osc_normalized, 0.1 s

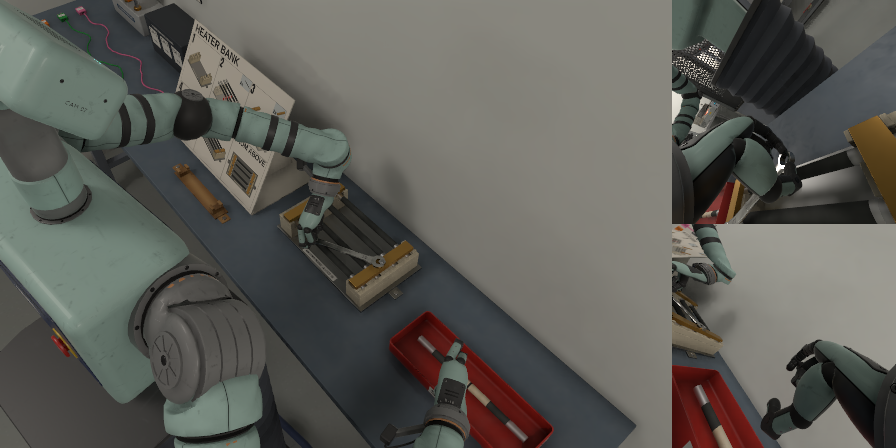R 318 -395 144, 62 25 -74, 69 27 67, 28, tips 13 11 90, 13 67 92, 5 36 63. L 398 6 59, -2 -12 -99, 96 29 -6, 7, tips 15 -25 91, 15 -51 93, 5 -37 52. Base. Camera -108 -540 1011, 46 44 -77, 67 -74 -1

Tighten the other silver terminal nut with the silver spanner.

[0.000, 0.000, 0.000, 0.000, 0.000, 0.000, 0.31, 0.000, 0.000, 0.000, 0.000, 0.000, 0.000, 0.000, 0.000, 0.000, 0.037, 0.012, 0.001, -0.001, 0.003, -0.057, 1.00, 0.000, 0.000, 0.000, 0.000, 0.000, 0.000, 0.000, 0.000, 0.000, 0.000, 0.000, 0.000]
